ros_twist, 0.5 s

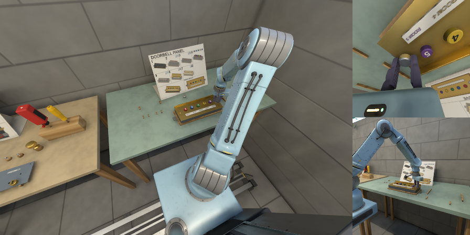R 445 -302 63, 1 -1 -100, 46 89 0, 24. Base. Camera 9 157 615, 57 -23 -79, -38 -93 0

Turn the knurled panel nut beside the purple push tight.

twist: {linear: {x: 0.011, y: -0.020, z: 0.000}, angular: {x: 0.02, y: -0.01, z: -2.05}}
gripper: {position: 0.000}
cmd_vel: {linear: {x: 0.000, y: 0.000}, angular: {z: 0.000}}
